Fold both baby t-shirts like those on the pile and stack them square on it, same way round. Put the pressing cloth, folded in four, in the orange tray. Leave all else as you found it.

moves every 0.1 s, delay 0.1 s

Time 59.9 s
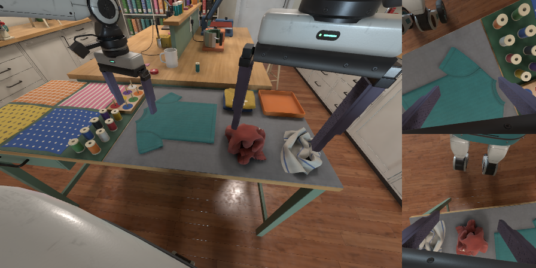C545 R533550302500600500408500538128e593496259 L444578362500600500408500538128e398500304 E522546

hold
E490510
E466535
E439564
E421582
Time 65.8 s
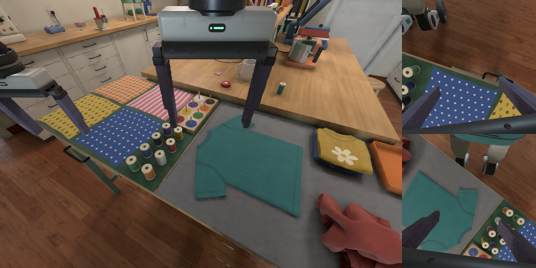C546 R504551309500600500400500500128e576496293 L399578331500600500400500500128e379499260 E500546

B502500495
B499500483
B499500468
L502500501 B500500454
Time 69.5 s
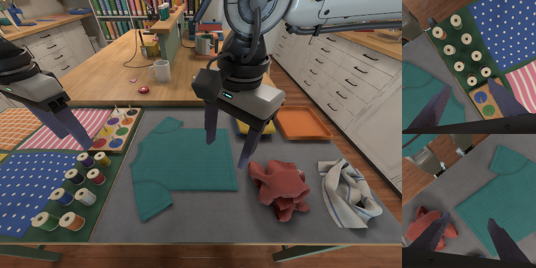C545 R515573308500600500435500576076e588499291 L419574319500600501409500541076e379496256 E500546

R507515498500516500494e505500497 L513497492499508500494
R507514499500516500500e505499497 L514497492499508500500
R507514499500516500494e505501498 L514498491500508500494
R507515499500516500500e505502499 L513498492500508499500
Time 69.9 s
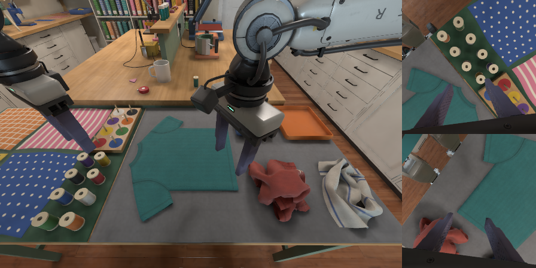C545 R518579307500600500455500589064e590499290 L425573315499600500415499552064e380495256 E500546

R508515498500517500493e505502499 L513498492500508499493
R507514499500517500500e505501499 L513498492500508500500
R507514499500516500496e504502499 L513498492500508500496
R507513499500514500500e504502499 L512498493499508500500
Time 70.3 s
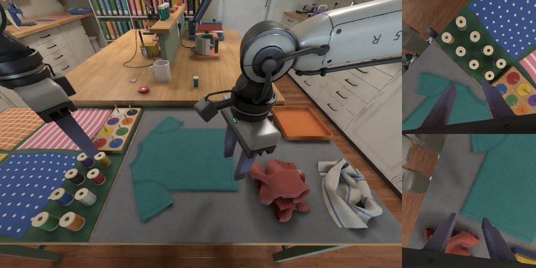C545 R521586306500600500480500598053e592500289 L431572312500600501422499562053e381494256 E500546

R505511499500512500497e503502499 L510498494499506500497
R504509499500510500500e502501499 L508498495500505500500
R503507499500507500500 L506499496500504500500
R502503500500504500500
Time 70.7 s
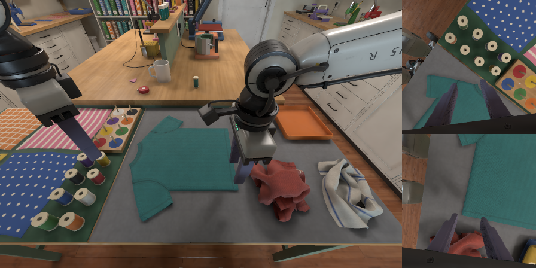C545 R523590306500600500497500600050e593501289 L435571309499600500428499569050e383492257 E500546

R501501500
L500500500
hold
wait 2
L497499500501499499500
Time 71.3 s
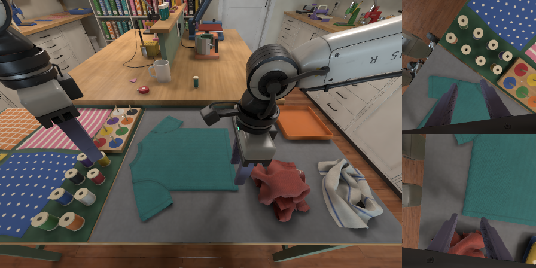C545 R524591306500600500499500600050e593501289 L435571309499600500429500570050e383492257 E500546

L494499500501498499500
L490499499501497500500e495501492
L487498499501496500500e494500489
L486497498501495499500e492502486
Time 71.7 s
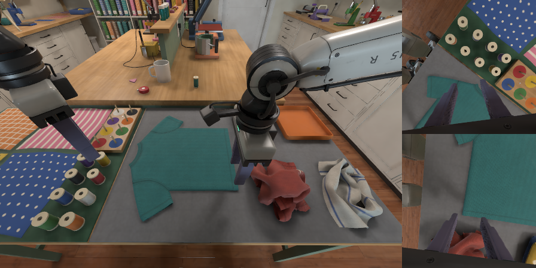C545 R524591306500600500499500600050e593501289 L432571309500600501426499568050e380493253 E500546

L484498496501495498500e491505483
L482498495501494498500e490507481
L481498495502494498500e489508480
L482500494502494497500e488511479
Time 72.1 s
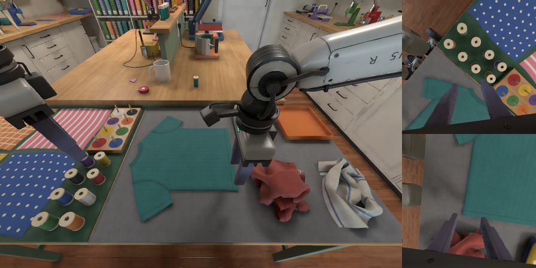C545 R524591306500600500499500600050e593501289 L425569307503600503421501561050e375496245 E500546

L483502493501494496500e487514479
L485503492501494495500e487517479
L488505491501494495500e487520480
L492507490501495494500e488523482
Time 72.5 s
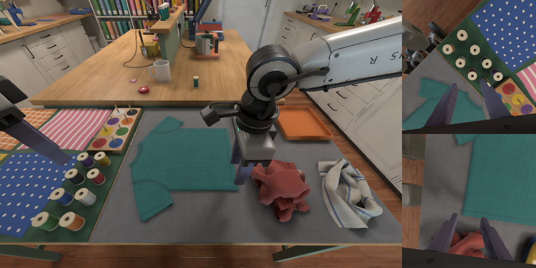C545 R524591306500600500499500600050e594501289 L418571304510599507416505554050e369505235 E500546

L496508491500496493500e489525484
L500510492500498492500e490528487
L506512493500500491500e490532491
L512512494500501491500
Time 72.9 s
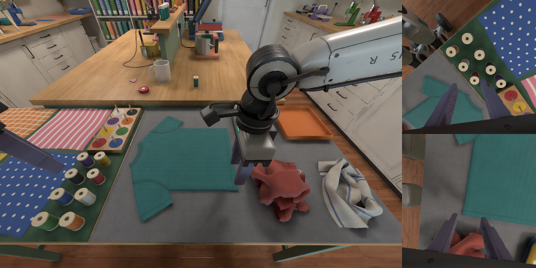C545 R524591306500600500499500600050e594501289 L417574300522597508415515550050e364518229 E500546

L517511495500503491500e493533500
L522511495500506491500e494535504
L527510496501508492500e496534512
L531508497501509493500e499534516
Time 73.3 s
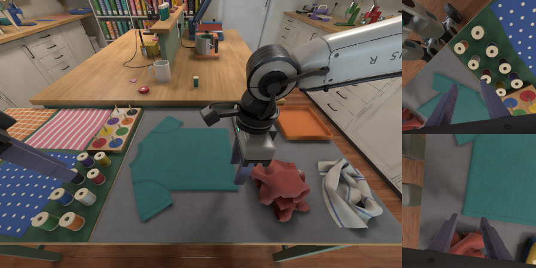C545 R524591306500600500499500600050e594501289 L425580298536593507421526555050e362533232 E500546

Re501500500 L534506497501511493500e501530522
L535505496501513494500e503525525
L536503496502514496500e506520530
L536502494502515498500e508515533
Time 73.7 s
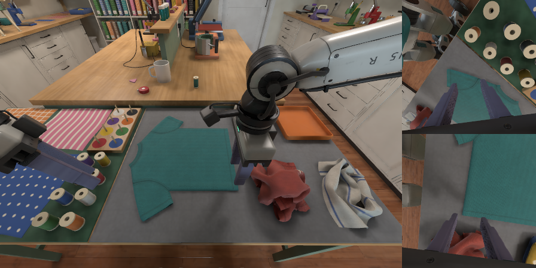C545 R524591306500600500499500600050e594501289 L441582296545589501435532569050e364544243 E500546

L534500493502516500500e510509536
L532500492503516501500e511505535
L529501492504516503500e512499534
L525501491504516504500e515494534
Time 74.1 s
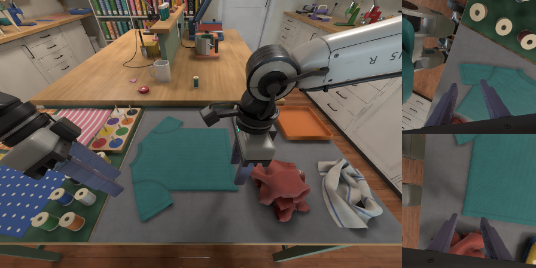C545 R524591306500600500499500600050e593501289 L455582293543590494453528584050e369546259 E500546

L520501490504515505500e514491530
L516502491504514507500e514488529
L512502492504514508500e516484528
L509502493505513508500e516481524
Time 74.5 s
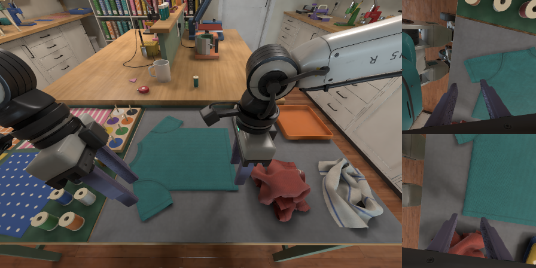C545 R524591306500600500499500600050e593501289 L464583289532594491471519594050e375541272 E500546

Re500500500 L506503494505512509500e515480520
L503503495504510509500e516479519
L500503496504509509500e513481515
L498503497504508508500e512480511
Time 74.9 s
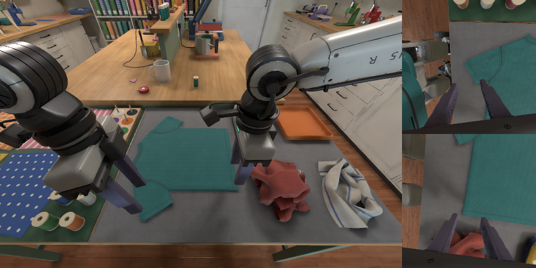C545 R524591306500600500499500600050e593501289 L466585287517598493486510599050e382532281 E500546

L497502499504507508500
L496502500504506507500e511485508
L496502500503505506500e508485505
L497501500502503505500e506488504
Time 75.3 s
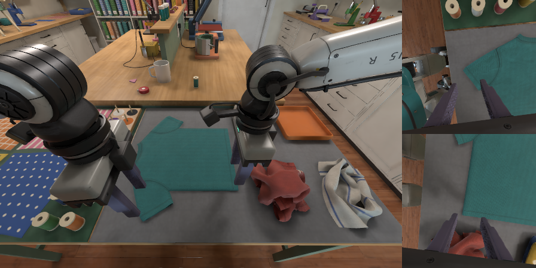C545 R524591306500600500499500600050e593501289 L464586286505600498496502600050e386525284 E500546

L498500500502502504500
L498500500
L499500500500501501500
hold
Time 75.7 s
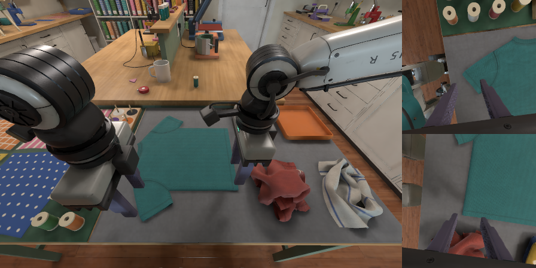C545 R524591306500600500499500600050e593501289 L463586286500600500498500600050e388523285 E500546

hold
R500507500 L500509499
R500514499500500500497 L500519499e499507501
R500519499 L500524499e498509501
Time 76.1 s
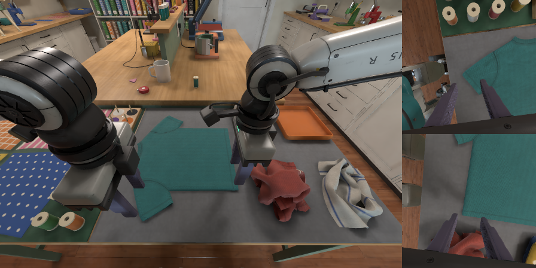C545 R524593306500600500499500600050e593502290 L463589286500600500499500600050e388525286 E500546

R500520499 L500525498
R500520498 L500526498
R500519499 L500526498
R500518499 L500524498
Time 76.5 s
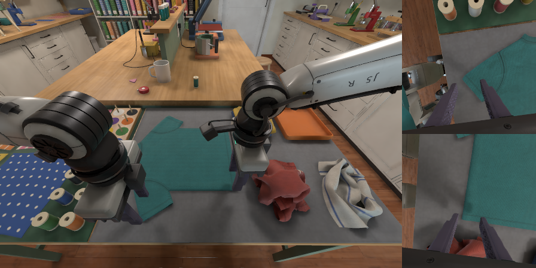C545 R524602305500600500499500600047e592506293 L463600285500600500499500600050e388531287 E500546

R501516499 L500520499
R500510499 L500512500
R500503500
L500500500
